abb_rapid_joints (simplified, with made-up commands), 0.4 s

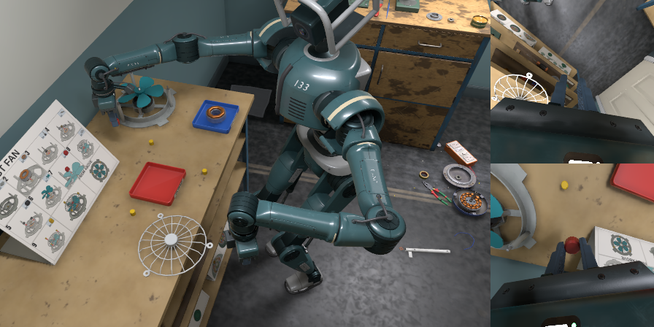R joints 88 24 -76 36 -102 96 -160, 638 -299 143, 0 0 -100, 15 99 0, 26. L joints 85 71 -79 105 -90 96 -158, 429 366 149, 0 0 -100, 20 98 0, 20. Torso joints 416. Base. Camera 607 825 1065, -25 -61 -75, -92 39 -2
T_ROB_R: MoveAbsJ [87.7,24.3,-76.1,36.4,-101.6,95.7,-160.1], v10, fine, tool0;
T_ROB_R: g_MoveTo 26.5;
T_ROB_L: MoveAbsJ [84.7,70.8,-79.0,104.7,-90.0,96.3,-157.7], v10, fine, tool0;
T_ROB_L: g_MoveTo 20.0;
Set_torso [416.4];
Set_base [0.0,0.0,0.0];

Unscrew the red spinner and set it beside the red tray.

T_ROB_R: MoveAbsJ [87.6,24.6,-76.0,36.9,-101.6,95.6,-159.9], v500, fine, tool0;
T_ROB_R: g_MoveTo 0.0;
T_ROB_L: MoveAbsJ [84.8,70.8,-78.9,104.9,-90.0,96.4,-157.6], v400, fine, tool0;
Set_base [-7.6,9.1,13.2];
